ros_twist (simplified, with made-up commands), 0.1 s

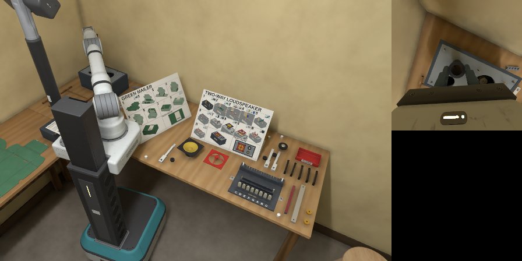R 685 485 981, 17 6 -98, 33 -95 0, 38. Base. Camera -832 -686 2012, 71 19 -68, 31 -95 5

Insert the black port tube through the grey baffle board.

twist: {linear: {x: 0.000, y: 0.000, z: -0.070}, angular: {x: 0.00, y: 0.00, z: 0.00}}
gripper: {position: 0.029}
cmd_vel: {linear: {x: 0.000, y: 0.000}, angular: {z: 0.00}}
